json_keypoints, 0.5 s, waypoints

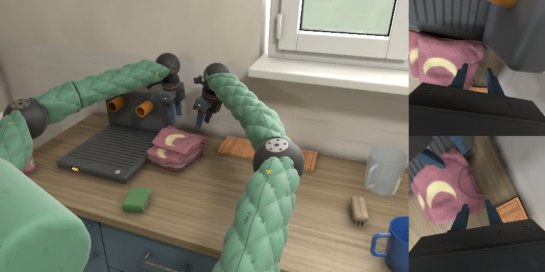R 1029 162 131, 12 32 -94, 96 -27 3, 38. L 1031 278 135, 13 -3 -99, 99 0 13, 40. Camera -114 -372 744, 80 37 -47, 41 -91 -2
{"right": {"points": [1014.1, 124.2, 243.3, 1000.8, 170.3, 129.6, 1056.5, 154.7, 131.4]}, "left": {"points": [1016.1, 280.9, 253.5, 1061.4, 277.9, 138.4, 1001.5, 277.8, 130.7]}}

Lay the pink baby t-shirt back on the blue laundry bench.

{"right": {"points": [964.1, 128.5, 245.5, 949.5, 170.5, 129.9, 1010.5, 162.1, 135.7]}, "left": {"points": [965.1, 295.1, 251.9, 1012.1, 282.5, 138.2, 952.4, 282.3, 129.5]}}
